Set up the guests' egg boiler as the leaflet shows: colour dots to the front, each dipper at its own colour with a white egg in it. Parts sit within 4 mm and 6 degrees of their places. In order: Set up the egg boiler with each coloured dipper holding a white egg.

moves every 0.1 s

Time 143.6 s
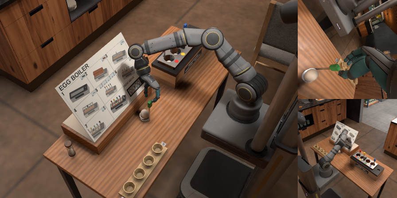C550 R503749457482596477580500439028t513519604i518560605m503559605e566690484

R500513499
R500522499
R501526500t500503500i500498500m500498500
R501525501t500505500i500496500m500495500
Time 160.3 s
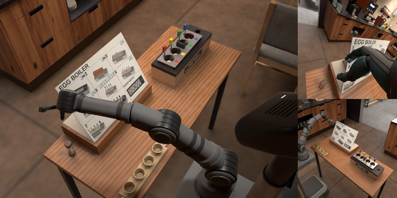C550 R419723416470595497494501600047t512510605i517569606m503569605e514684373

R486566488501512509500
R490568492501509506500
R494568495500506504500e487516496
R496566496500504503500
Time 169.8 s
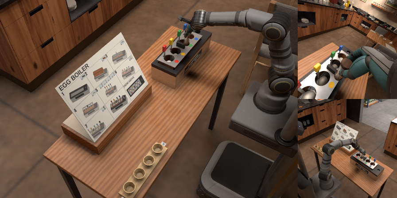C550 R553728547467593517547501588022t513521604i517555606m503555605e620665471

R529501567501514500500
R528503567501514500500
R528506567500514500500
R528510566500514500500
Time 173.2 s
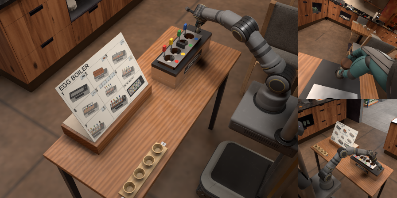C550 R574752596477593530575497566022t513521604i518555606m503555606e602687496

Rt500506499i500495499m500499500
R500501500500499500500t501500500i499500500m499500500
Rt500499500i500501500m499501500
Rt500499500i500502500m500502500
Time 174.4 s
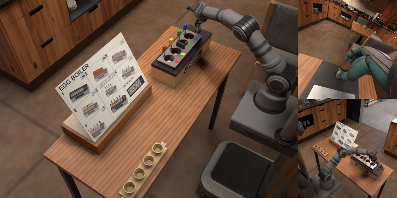C550 R574748596477593530574497567042t513512604i518567605m503566605e603685496

R507451496t500492500i500507500m501508500
R513446492t500491500i500509500m500509500
R521448486
R527453483i500503500
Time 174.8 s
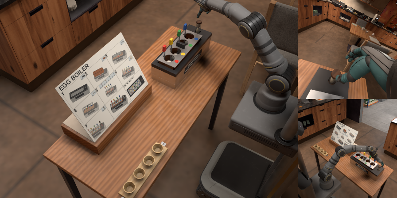C550 R578731593477593530574497567058t513504604i518575605m503575605e608678492

R529463482
R527472483
R522482487
R516489490
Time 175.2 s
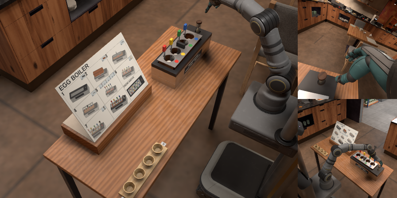C550 R587721588476592530574497567060t513503604i518576605m503576605e616670485

hold
R504498498
hold
hold
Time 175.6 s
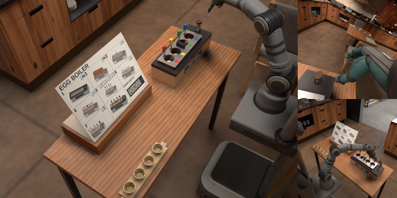C550 R589719586477593530574497567060t513503604i518576605m503576605e617669483

R500500500
hold
hold
hold
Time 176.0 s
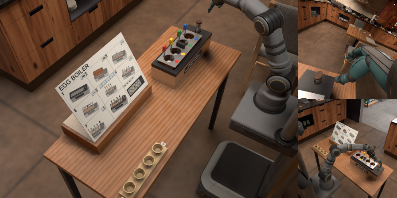C550 R589720586477593530574497567060t513503604i518576605m503576605e617669483

hold
hold
hold
hold
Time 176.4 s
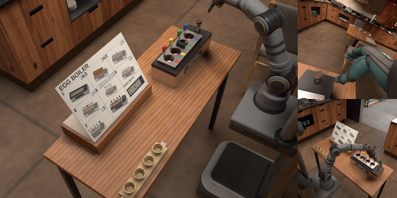C550 R589720586477593530574497567060t513503604i518576605m503576605e617669483

done
